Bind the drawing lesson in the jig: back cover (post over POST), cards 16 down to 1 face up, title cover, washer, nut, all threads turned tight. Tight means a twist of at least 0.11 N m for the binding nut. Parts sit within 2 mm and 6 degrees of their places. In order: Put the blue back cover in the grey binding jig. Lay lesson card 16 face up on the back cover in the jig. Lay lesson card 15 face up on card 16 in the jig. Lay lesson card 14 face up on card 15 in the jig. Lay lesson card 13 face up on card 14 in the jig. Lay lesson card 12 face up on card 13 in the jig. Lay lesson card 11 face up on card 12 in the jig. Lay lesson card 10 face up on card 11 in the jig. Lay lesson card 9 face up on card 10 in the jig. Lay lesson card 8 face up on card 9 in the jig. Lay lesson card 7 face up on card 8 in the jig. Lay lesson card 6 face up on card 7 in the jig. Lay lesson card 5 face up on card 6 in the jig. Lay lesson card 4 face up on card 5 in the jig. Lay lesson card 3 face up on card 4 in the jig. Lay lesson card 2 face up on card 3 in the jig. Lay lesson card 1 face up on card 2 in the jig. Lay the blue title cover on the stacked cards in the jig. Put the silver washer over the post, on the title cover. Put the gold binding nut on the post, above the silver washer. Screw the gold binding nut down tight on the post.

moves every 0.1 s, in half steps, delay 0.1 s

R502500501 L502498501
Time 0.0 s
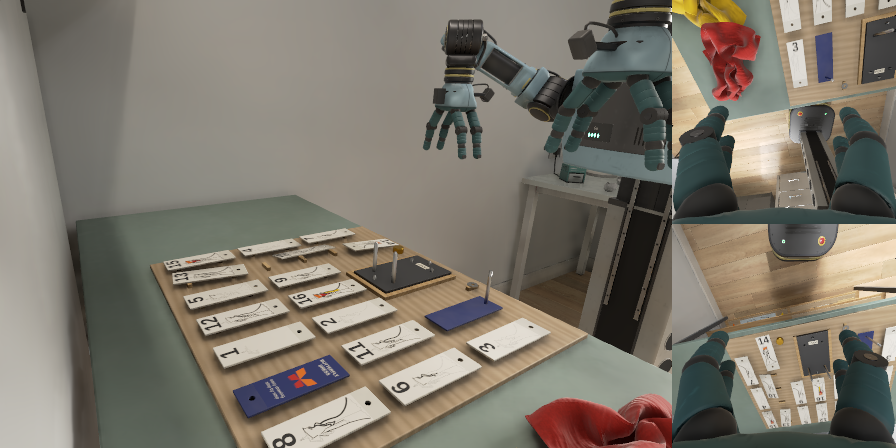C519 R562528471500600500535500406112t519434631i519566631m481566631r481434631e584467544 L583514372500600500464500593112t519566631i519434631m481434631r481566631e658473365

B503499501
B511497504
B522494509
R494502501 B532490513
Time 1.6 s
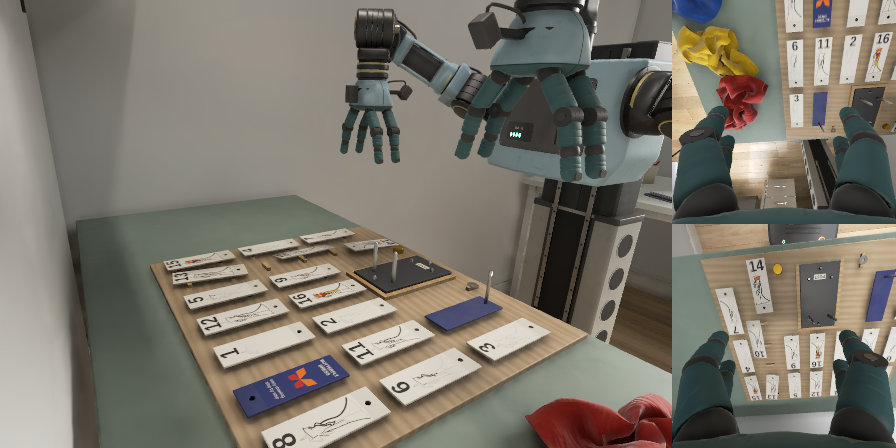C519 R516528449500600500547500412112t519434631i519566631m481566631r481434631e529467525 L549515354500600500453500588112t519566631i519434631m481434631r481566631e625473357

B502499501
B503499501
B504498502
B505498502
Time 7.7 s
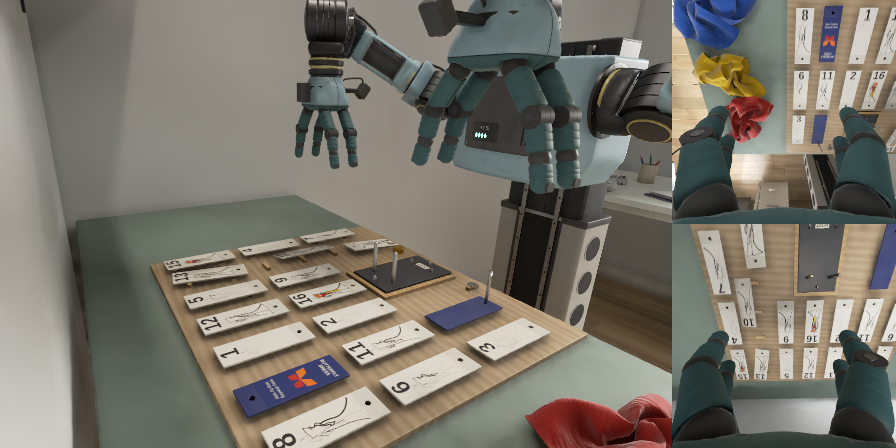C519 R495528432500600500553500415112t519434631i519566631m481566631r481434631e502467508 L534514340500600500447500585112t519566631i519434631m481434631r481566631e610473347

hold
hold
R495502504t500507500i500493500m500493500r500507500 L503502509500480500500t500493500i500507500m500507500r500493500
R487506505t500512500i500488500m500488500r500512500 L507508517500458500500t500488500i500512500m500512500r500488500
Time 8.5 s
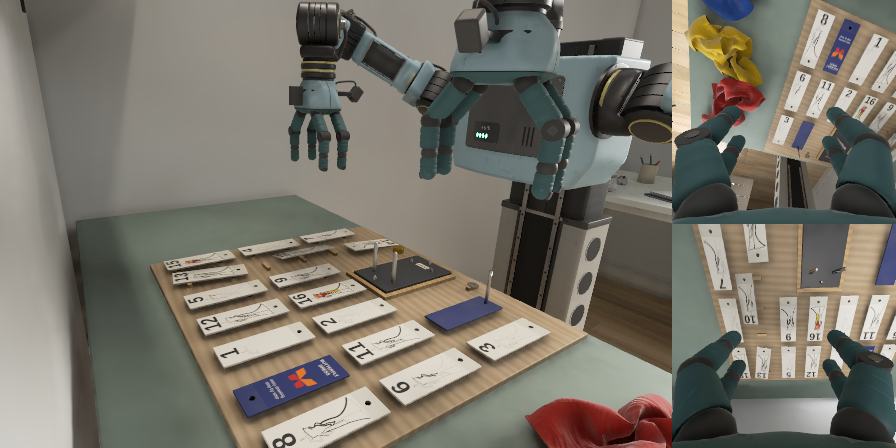C519 R490530433500600500553500415086t519449631i519552631m481552631r481448631e501468508 L537518344500600500418500558087t519551631i519448631m481448631r481552631e612473347

R409540520t500512500i500488500m500488500r500512500 L538558592500370500500t500489500i500511500m500511500r500489500e531496497
R403542521t500501500i500495500m500495500r500505500 L542562597500370500500t500495500i500511500m500511500r500489500e527496499
R399544523499498502500t500507499i500489499m500489499r500511499 L541564599502370501500t500496500i500504500m500504500r500496500e520496499
R398544522t500504500i500496500m500496500r500504500 L543564600502370501500t500496500i500504500m500504500r500496500e513494502
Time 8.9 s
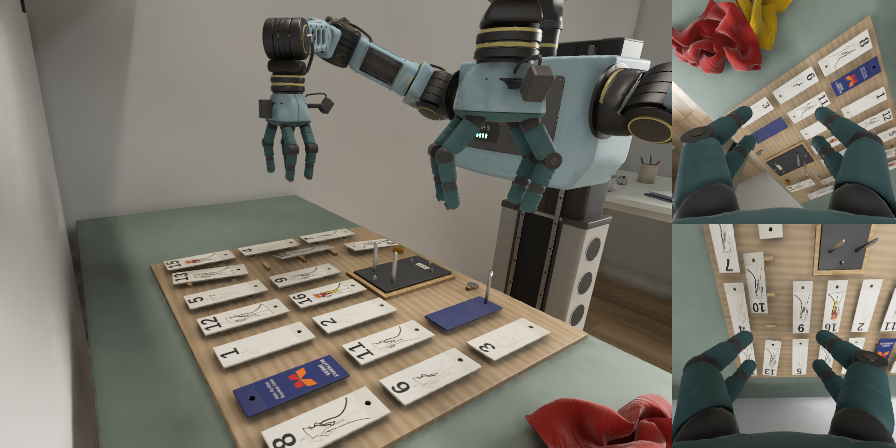C519 R476536435501600500553500415066t519459631i519541631m481541631r481459631e499473508 L542527357500600499400499493063t519540631i519461631m481461631r481539631e618472346

R398544522t500502500 L543564600502368501500i500505499m500505499r500495499e505492503
R398544522t500512498i500482497m500482497r500518497 L543566600503368499500t500488498i500518497m500518497r500482497e495488507
R398544522t500501500i500499500m500499500r500501500 L543564600503368499500t500496499i500506499m500506499r500494499e489484509
R398544522 L543564600503368499500t500502500i500497500m500497500r500503500e479486510
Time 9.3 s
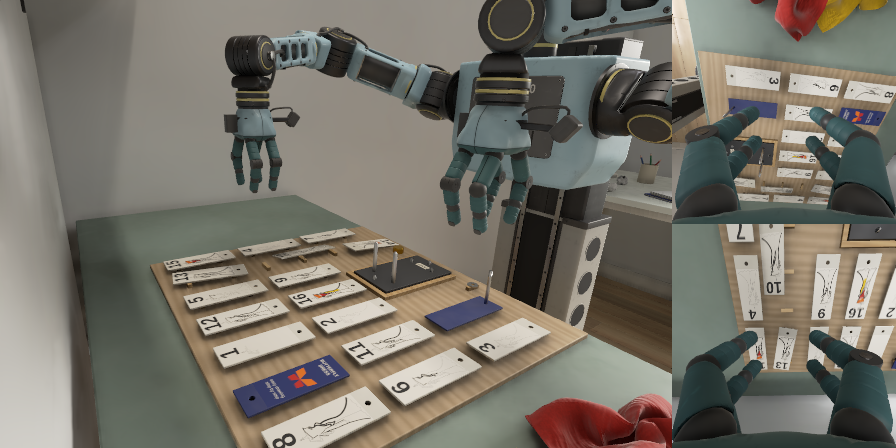C519 R460543438501600500554499416046t519468630i519530630m481530630r481470630e497478506 L548537373499600499428499430045t519531631i519470630m481470630r481530630e620471347

R400544521 L541564599503368499500i500492501m500492501r500508501e469498506
R404542519 L541562596502370501500
R414536516 L537558587502370501500
R428530513 L534550574502372501500
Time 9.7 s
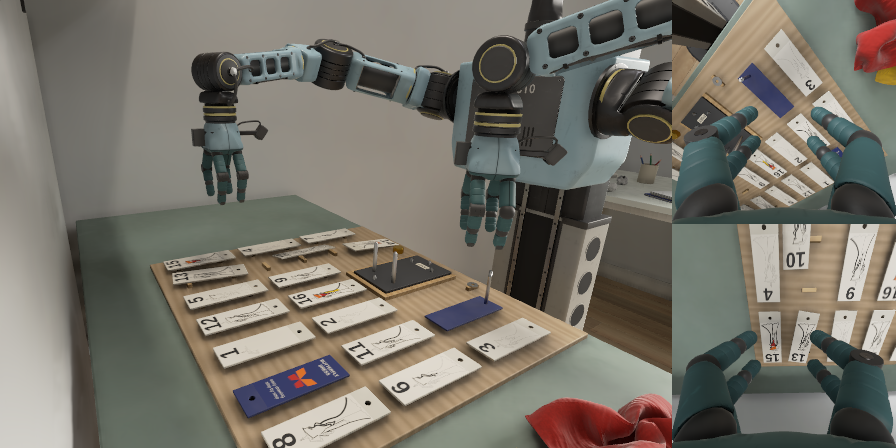C519 R444550441501600500554499416055t519464631i519535631m481535631r481465631e495485499 L554547388500600499490499400055t519536631i519465631m481465631r481535631e616469348

R449522511501498503500 L525538556503388499500
R465516508 L519524540503410499500
L511514522503442499500
L506506512
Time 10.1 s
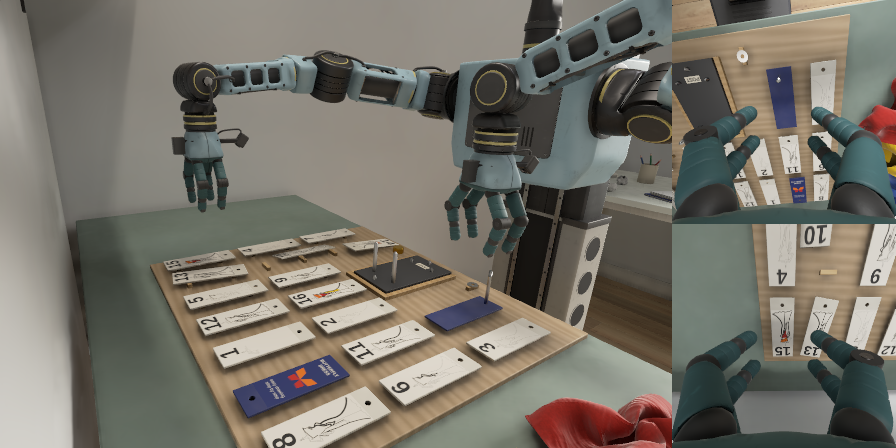C519 R436553443501600500555499416055t519464631i519536631m481536631r481465631e496492490 L557553396500600499547499412056t519536631i519464631m481464631r481536631e610467350

hold
hold
hold
hold
hold
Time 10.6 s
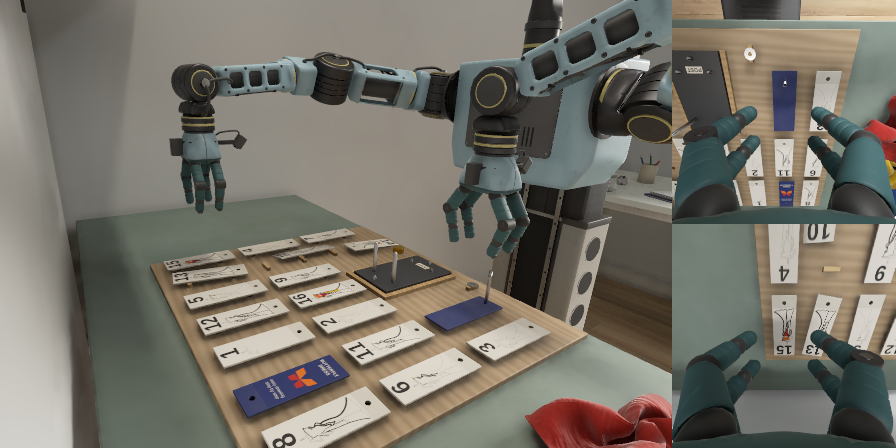C519 R435554442500600500555500416055t519464631i519536631m481536631r481465631e496493489 L558554397500600500554500416056t519536631i519464631m481464631r481536631e609467351

hold
R505498503
R505496503 L503498502
hold
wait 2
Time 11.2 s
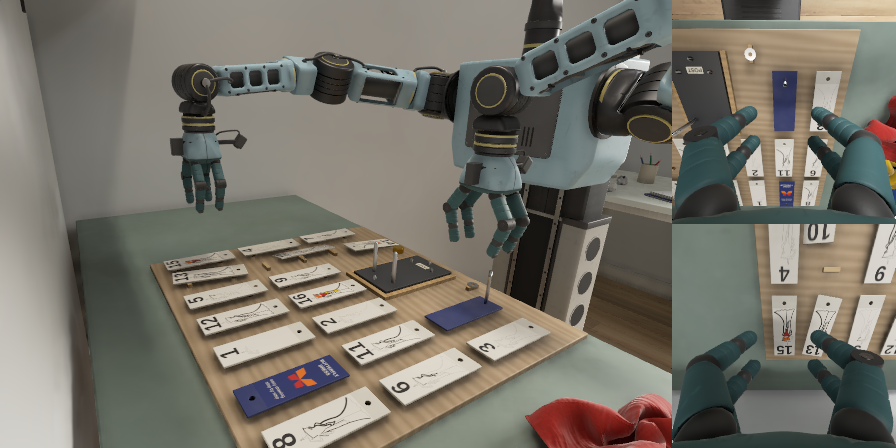C519 R435554443500600500555500416055t519464631i519536631m481536631r481465631e496493489 L558554397500600500554500416056t519536631i519464631m481464631r481536631e610467351

hold
R504502501 L503504499
R504514501e501518496 L503516499e498512503
R503532502e501536496 L502534501e498528503
R503552502e501554496 L502552501e496546502
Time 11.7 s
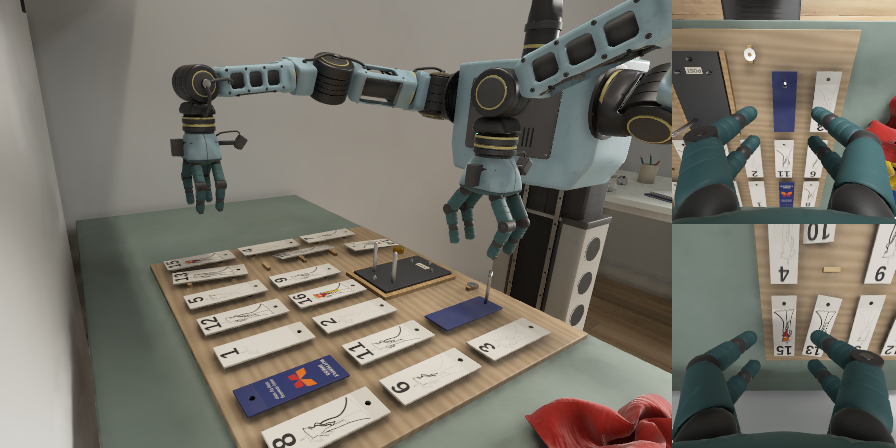C519 R435555443500600500555500416055t519464631i519536631m481536631r481465631e496493489 L558555397500600500554500416056t519536631i519464631m481464631r481536631e609467351

R503564502e501562496 L502564501e494558501
R503568502e501566496 L502568501e494562501
R503566502e501566496 L502566501e496564499
R503562502e501566496 L502562501e498562499
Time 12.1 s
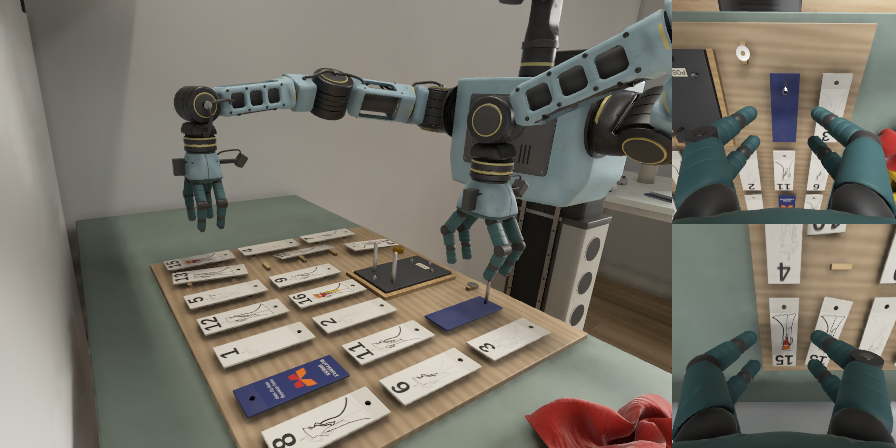C519 R435564443500600500555500416055t519464631i519536631m481536631r481465631e496502489 L558565397500600500554500416056t519536631i519464631m481464631r481536631e609475351

R503558502e501564496 L502558501e500560500
R503548502e501560496 L502548501e504558501
R503532502e501546496 L502532501e506546499
hold
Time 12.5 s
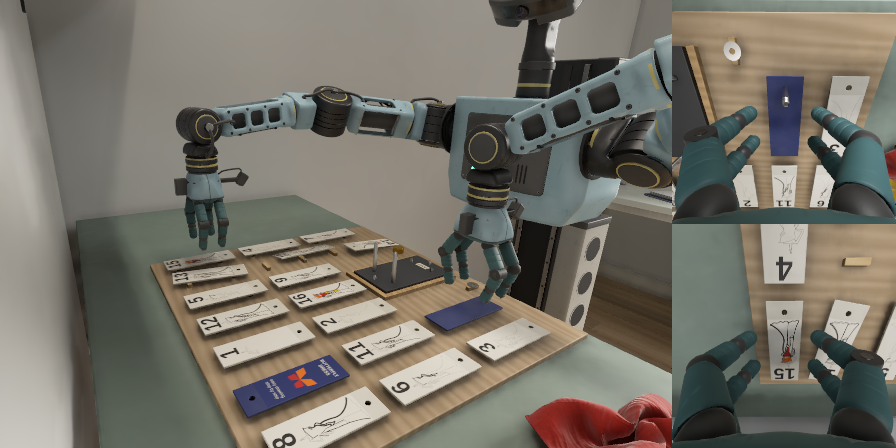C519 R435573443500600500555500416055t519464631i519536631m481536631r481465631e496511489 L558573397500600500554500416056t519536631i519464631m481464631r481536631e609484351

hold
hold
hold
L503508499
L501518498
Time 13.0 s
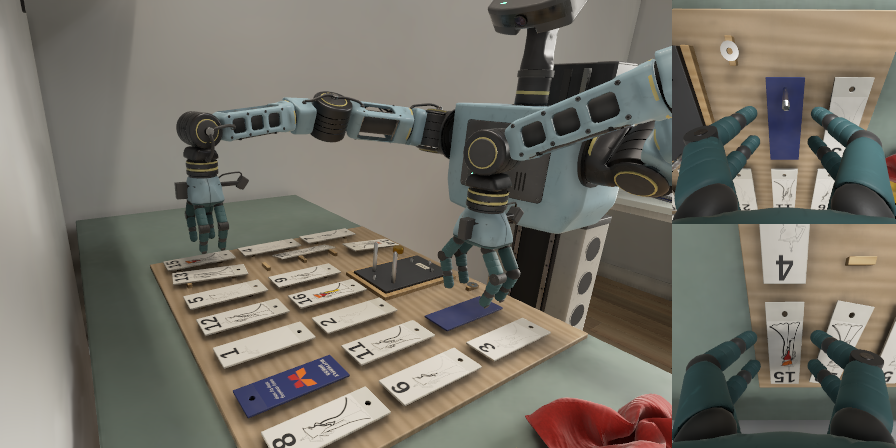C519 R435575443500600500555500416055t519464631i519536631m481536631r481465631e496514489 L558575397500600500554500416056t519536631i519464631m481464631r481536631e610487351

L501534498
L501544498e473496511
L500544500499500502500e471484521
L502536501t500495500i500505500m500505500r500495500e473476525
